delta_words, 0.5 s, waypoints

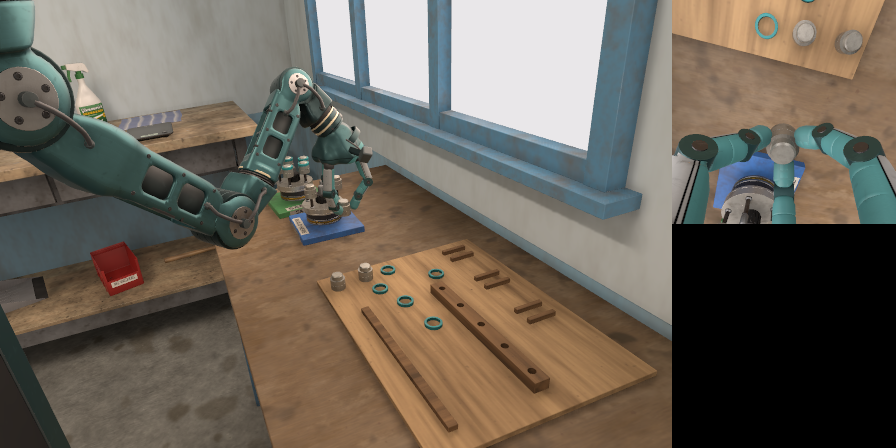R -24 369 869, -1 100 0, -100 -1 -7, 22, tips 0 -21 152, 17 10 152, -16 9 152. Base. Camera 498, -4 43 90, 99 10 0

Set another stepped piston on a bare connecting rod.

R left 23 up 27 away 110 ccw 18 close 15t500513494i485491492m514492492 B500500500
